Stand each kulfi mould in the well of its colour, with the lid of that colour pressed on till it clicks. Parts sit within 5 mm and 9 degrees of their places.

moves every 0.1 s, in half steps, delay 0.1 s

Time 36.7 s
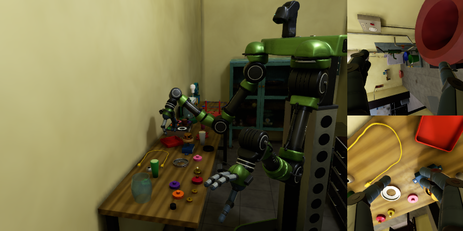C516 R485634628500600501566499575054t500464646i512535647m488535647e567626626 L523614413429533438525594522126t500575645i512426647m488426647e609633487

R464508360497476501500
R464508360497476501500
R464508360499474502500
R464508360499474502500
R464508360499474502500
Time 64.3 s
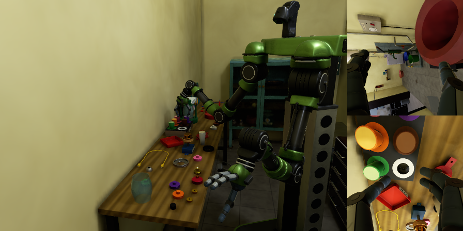C516 R510633716499600497600501491054t500464645i512535647m488535647e578622657 L523614413429533438525594522126t500575645i512426647m488426647e609633487

R567512370501488498500
R569512371501488498500
R569514371501486498500
R567514370500486500500
R565514374500486500500
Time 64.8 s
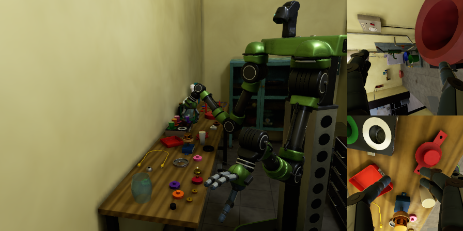C516 R525636687500600500600500501054t500464645i512535647m488535647e591633639 L523614413429533438525594522126t500575645i512426647m488426647e609633487

R563512377500486500500
R556510392500488500500
R549508408498490499500
R537506431
R527504453498496499500
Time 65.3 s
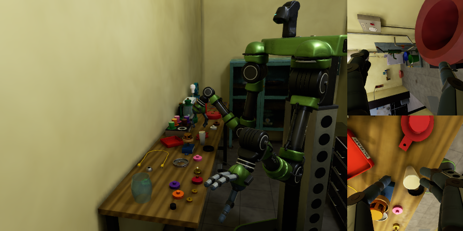C516 R537638664499600501600501510054t500464645i512535647m488535647e605638623 L523614413429533438525594522126t500575645i512426647m488426647e609633487

R516502474
hold
hold
hold
hold
hold
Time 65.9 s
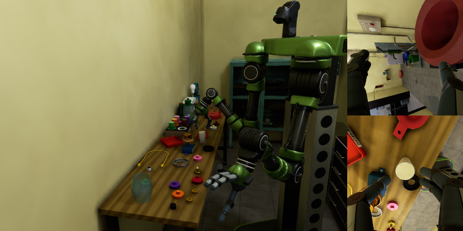C516 R540639657500600500599500512054t500464645i512535647m488535647e610639619 L523614413429533438525594522126t500575645i512426647m488426647e609633487

R502500501
R501502503
hold
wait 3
R502514501
R500528500
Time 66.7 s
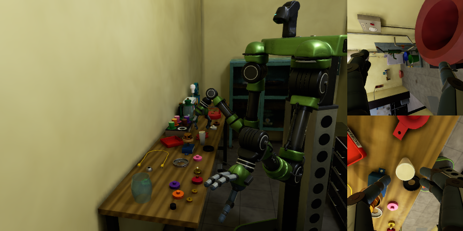C516 R540639658500600500599500512054t500464645i512535647m488535647e610639619 L523614413429533438525594522126t500575645i512426647m488426647e609633487

R500546500
R500554500t500504500i500496500m500496500
R503550499t500505500i500495500m500495500
R503540499t500505500i500495500m500495500
R502524501t500505500i500495500m500495500
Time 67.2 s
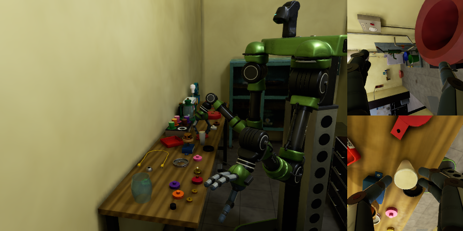C516 R540649658500600500599500512047t500467645i512532647m488532647e614639616 L523614413429533438525594522126t500575645i512426647m488426647e609633487

R502512501t500505500i500495500m500495500
Rt500505500i500495500m500495500
Rt500505500i500495500m500495500
Rt500501500i500499500m500498500
Rt500505499i500496499m500496499
Rt500509497i500494498m500493498
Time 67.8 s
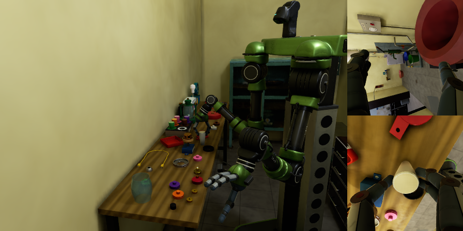C516 R540651658500600500599500512038t500472646i512527647m488527647e616639614 L523614413429533438525594522126t500575645i512426647m488426647e609633487

Rt500510497i500493498
R502488501t500511497i500492498m500492498
R501472503m500491498
R491450513
R476432532500502500500
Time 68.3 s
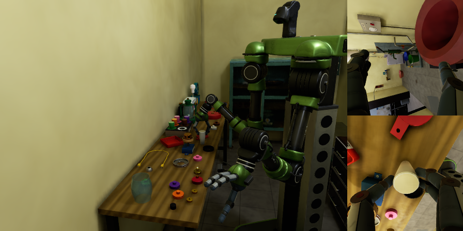C516 R540649658500600500599500512036t500473645i512526647m488527647e616639615 L523614413429533438525594522126t500575645i512426647m488426647e609633487

R455426558500504500500
R439430583
R430442601
R428454613500498500500
R429464621500492500500
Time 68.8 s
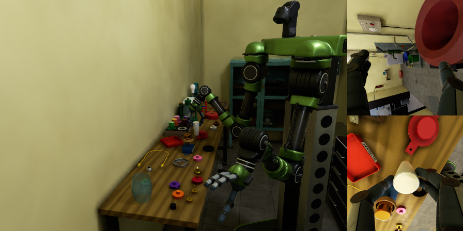C516 R529636671500600500600500510036t500473645i512526647m488527647e599637629 L523614413429533438525594522126t500575645i512426647m488426647e609633487

R433470625500490500500
R436476624500488500500
R437480623501488503500
R441486614501488503500
R449490600502488501500
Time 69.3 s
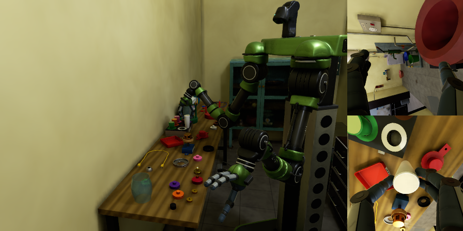C516 R515631696500600499599500517036t500473645i512526647m488527647e582627649 L523614413429533438525594522126t500575645i512426647m488426647e609633487

R460494579
R472498557502494501500
R483500536
R492500519
hold
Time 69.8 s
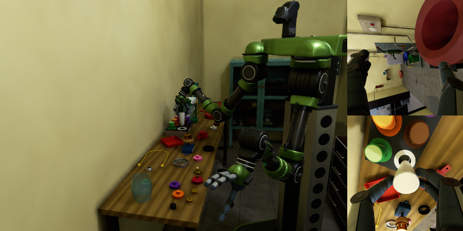C516 R508630711500600499597500522036t500473645i512526647m488527647e575619660 L523614413429533438525594522126t500575645i512426647m488426647e609633487

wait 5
R502496496
hold
hold
hold
hold
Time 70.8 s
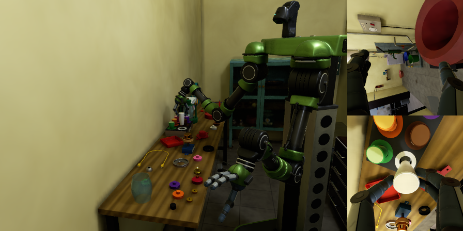C516 R507630711500600500597500522036t500473645i512526647m488527647e574619660 L523614413429533438525594522126t500575645i512426647m488426647e609633487

R503516499
R503536499
R503562499
R503574499
R503572499
R503564499
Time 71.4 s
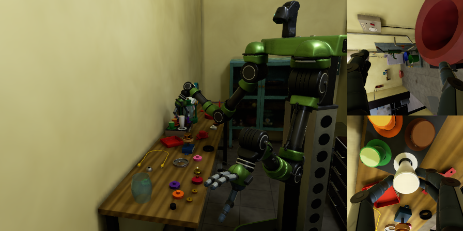C516 R507638711500600500597500522036t500473645i512526647m488527647e576621658 L523614413429533438525594522126t500575645i512426647m488426647e609633487

R503548499
R503538499t500507498i500494498m500493498
R503522499t500502500i500498500m500498500
Rt500499500i500501500m500501500
Rt500498500i500502500m500502500
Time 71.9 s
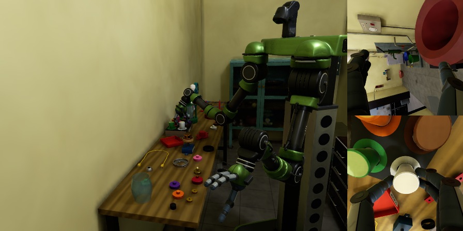C516 R507649711500600500597500522037t500473645i512527646m488527647e579624655 L523614413429533438525594522126t500575645i512426647m488426647e609633487

Rt500497500i500503500m500503500
Rt500496500i500504500m500504500
Rt500493500i500507500m500507500
hold
hold
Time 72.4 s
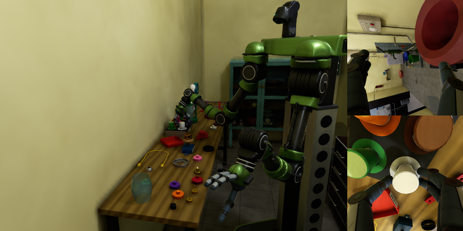C516 R508649711500600500597500522047t500467645i512531647m488532647e579624655 L523614413429533438525594522126t500575645i512426647m488426647e609633487

hold
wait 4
R502480496
R500460491500498500500t500504500i500496500m500495500
R498436470500492500500t500512500i500488500m500488500
R495424441500484500500t500512500i500488500m500488500
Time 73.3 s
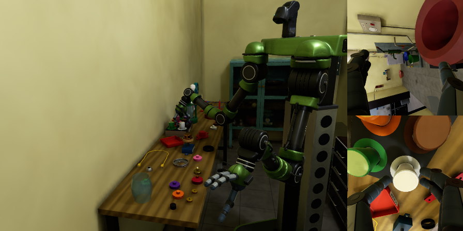C516 R507647711500600500597500522053t500464645i512535647m488535647e579623655 L523614413429533438525594522126t500575645i512426647m488426647e609633487

R493424408500478500500t500501500i500499500m500498500
R490434383500476500500t500504499i500496499m500495499
R487448368500474500500t500501500i500499500m500498500
R482462361500474500500t500505499i500495499m500495499
R481474358500474500500t500507499i500494499m500494499
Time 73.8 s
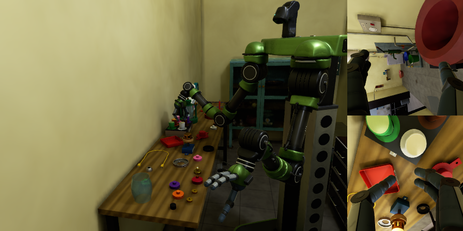C516 R505634693500600500594500535032t500475645i512525646m488524647e576624650 L523614413429533438525594522126t500575645i512426647m488426647e609633487

R479482357498474499500t500502500i500498500m500498500
R477488356498474499500t500501500m500499500
R475492355497474501500t500504499i500497499m500496499
R475498355497476501500t500499501i500500501m500501501
R477502356497476501500m500502501
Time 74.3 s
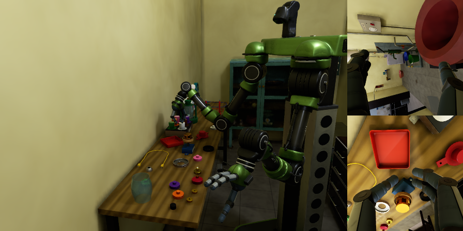C516 R501630667500600501586500550025t500479645i512521646m488520646e574628639 L523614413429533438525594522126t500575645i512426647m488426647e609633487

R477506356498476499500i500501501
R480508355498474499500m500501500
R480512355500474500500
R482512356499474502500
R483516357499476502500
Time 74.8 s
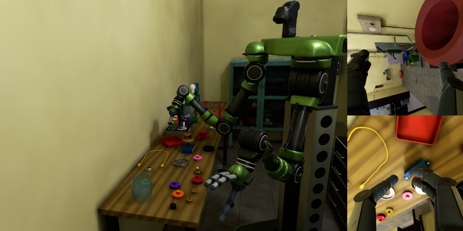C516 R496631635500600500575500566026t500478645i512521647m488521647e573629628 L523614413429533438525594522126t500575645i512426647m488426647e609633487

R486518356497476501500
R489520356498476499500
R492522358498476499500
R495522357500476500500
R499524359499476502500
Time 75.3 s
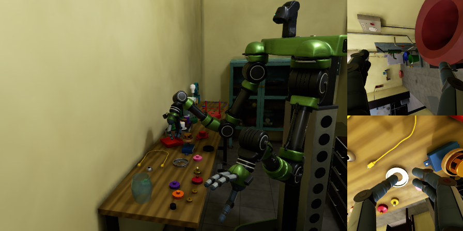C516 R492635605501600500562500578026t500478645i512521647m488521647e573630617 L523614413429533438525594522126t500575645i512426647m488426647e609633487

R501526358499474502500
R504528357497474501500
R506530358497474501500
R508532359497476501500
R509532360499476502500
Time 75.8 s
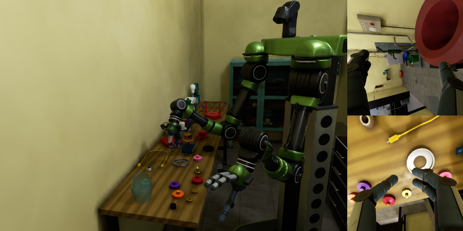C516 R492641576500600500548500588026t500478645i512521647m488521647e573629608 L523614413429533438525594522126t500575645i512426647m488426647e609633487

R509530360499474502500
R508530359499474502500
R508530359500474500500
R506528358498474499500
R506526358497472501500
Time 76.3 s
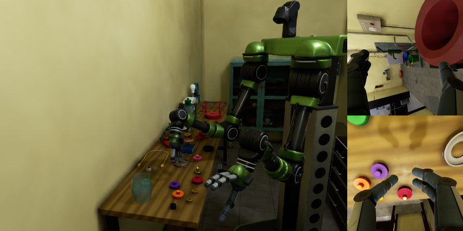C516 R493647550500600500533500594026t500478645i512521647m488521647e571626597 L523614413429533438525594522126t500575645i512426647m488426647e609633487

R504524361497472501500
R504522366499474502500
R502520381499480502500
R502516399499486502500
R502512424497492501500
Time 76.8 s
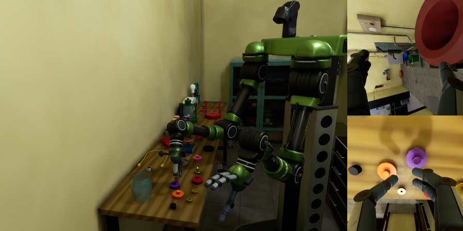C516 R494653519500600501513499599026t500478645i512521647m488521647e565619583 L523614413429533438525594522126t500575645i512426647m488426647e609633487

R502508446
R500504470
hold
hold
R502498501
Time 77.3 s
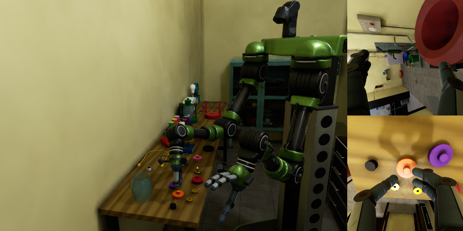C516 R494655507500600500510500600026t500478645i512521647m488521647e563614577 L523614413429533438525594522126t500575645i512426647m488426647e609633487

R504498502500498500500
hold
hold
R501498503
R501504503
R501514503
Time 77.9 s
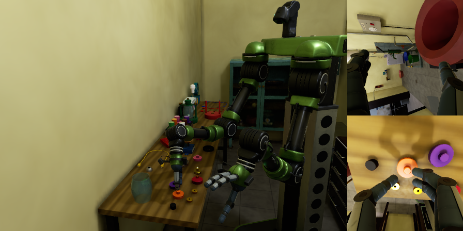C516 R494655507500600500509500600026t500478645i512521647m488521647e563614577 L523614413429533438525594522126t500575645i512426647m488426647e609633487

R503528504
R503538504
R503538504t500505500i500495500m500495500
R501532503
R501522503t500505500i500495500m500495500
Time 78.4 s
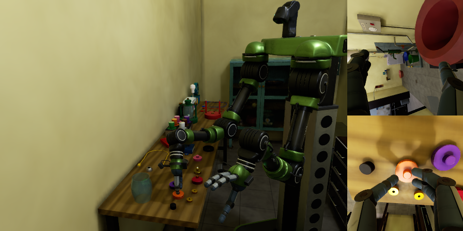C516 R494661507500600500509500600021t500480646i512519647m488519647e564615578 L523614413429533438525594522126t500575645i512426647m488426647e609633487

R501512503t500505500i500494500m500494500
Rt500505500i500495500m500495500
Rt500505500i500494500m500494500
Rt500501499i500499499m500499499
Rt500509496i500493497m500493497
Rt500518491i500487494m500487494
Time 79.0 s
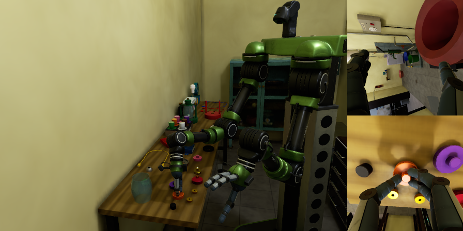C516 R494663507500600500509500600010t500485646i512513647m488513647e564615578 L523614413429533438525594522126t500575645i512426647m488426647e609633487

Rt500523488i500482492m500482492
Rt500521489
hold
R503498504
R502498505t500519490
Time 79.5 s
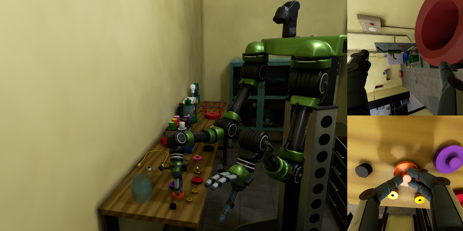C516 R494664507500600500509500600007t500488644i512512646m488512646e564615578 L523614413429533438525594522126t500575645i512426647m488426647e609633487

hold
hold
hold
R502482505500502500500
R502462513500506500500
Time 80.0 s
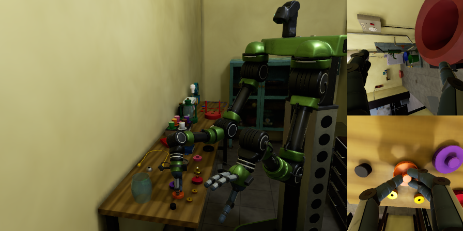C516 R494663508500600500509500600006t500488644i512512646m488512646e564615578 L523614413429533438525594522126t500575645i512426647m488426647e609633487

R501440537500510500500
R501428566500516500500
R500424598500520500500
R500428618500524500500
R501436630501524498500
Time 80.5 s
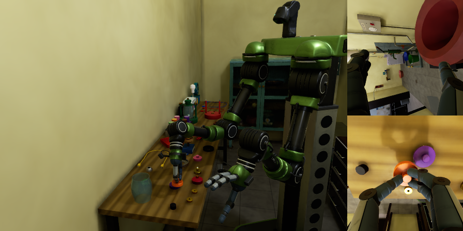C516 R494651518500600500518500598006t500488644i512512646m488512646e565618582 L523614413429533438525594522126t500575645i512426647m488426647e609633487

R502444635501524498500
R502452640503524499500
R501456641503524499500
R500462643503524499500
R500468645501524498500
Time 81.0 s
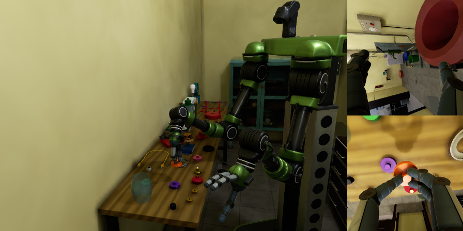C516 R494641546500600500534500594006t500488644i512512646m488512646e569625594 L523614413429533438525594522126t500575645i512426647m488426647e609633487

R500474645501524498500
R500476645501524498500
R501478646501524498500t500518492i500482492m500482492
R500480648503524499500
R500484648503524499500
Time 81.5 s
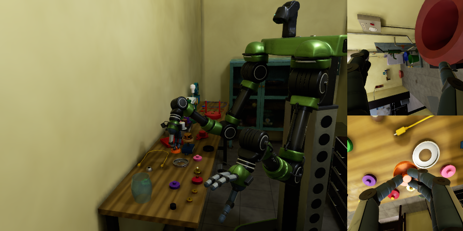C516 R493636575501600500550500587006t500488644i512512646m488512646e571628605 L523614413429533438525594522126t500575645i512426647m488426647e609633487

R501486646503524499500
R501488646501524498500
R501488646501524498500
R501490646501524498500
R501490646501524498500
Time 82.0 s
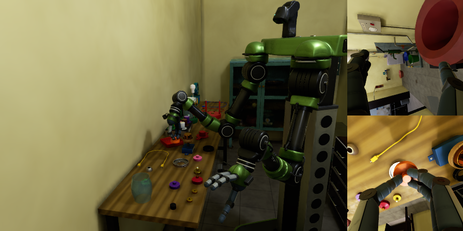C516 R493633604502600500564499577007t500488644i512512646m488511646e572630616 L523614413429533438525594522126t500575645i512426647m488426647e609633487

R501490646503526499500
R501492646503524499500
R501492646502524501500
R501494646502524501500
R501494646502524501500
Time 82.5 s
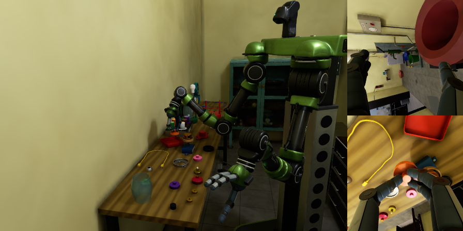C516 R493632631502600500575498566007t500488644i512512646m488511646e571628627 L523614413429533438525594522126t500575645i512426647m488426647e609633487

R501496646503524499500
R501494646501524498500
R501496646501524498500
R501496646502526501500
R501498646502526501500
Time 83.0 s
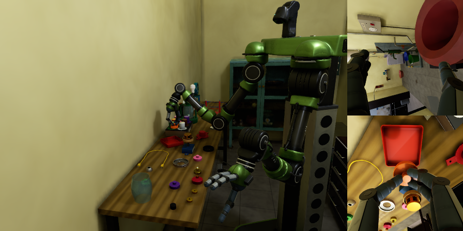C516 R493631664503600500586497551007t500488644i512512646m488511646e569625639 L523614413429533438525594522126t500575645i512426647m488426647e609633487

R502498644502526501500
R502498644503526499500
R502498644503526499500
R502500644503526499500
R501500646503526499500
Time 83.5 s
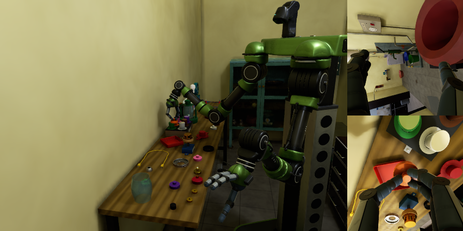C516 R492631693504600500594496534007t500488644i512512646m488511646e566618652 L523614413429533438525594522126t500575645i512426647m488426647e609633487

R502502644503526499500
R501502641503524499500
R502502635502524501500
R501500621502520501500
R502500603502514501500
